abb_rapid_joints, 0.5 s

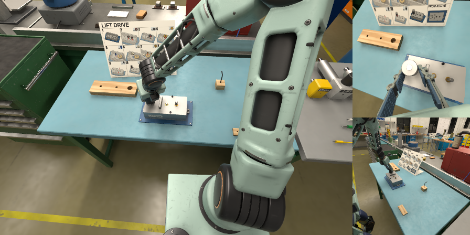R joints 10 34 53 126 -90 29 -94, 460 275 133, 42 21 -88, 44 -90 0, 44. Torso joints 430. Base. Camera -10 137 693, 54 1 -84, 3 -100 0
MoveAbsJ [10.4,34.3,53.3,126.2,-89.7,28.8,-93.6], vmax, fine, tool0;
g_MoveTo 44.0;
Set_torso [430.3];
Set_base [0.0,0.0,0.0];

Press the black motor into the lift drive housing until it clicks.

MoveAbsJ [9.7,35.0,52.5,126.3,-91.9,28.8,-91.6], vmax, fine, tool0;
g_MoveTo 34.3;
Set_base [-0.1,0.0,0.0];
